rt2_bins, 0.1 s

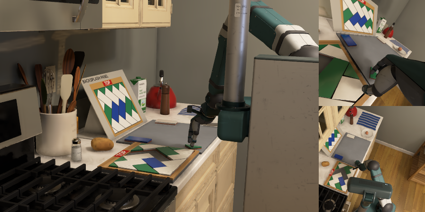R 463 422 53, -11 21 -97, 90 44 0, 24, tips 15 20 124, 15 75 126, 6 43 74. Base. Camera -1165 -19 540, 92 33 -20, 34 -94 3

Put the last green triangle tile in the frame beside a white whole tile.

0 140 128 126 128 128 124 190 128 128 128 128 128 128 128 128 128 128 128 128
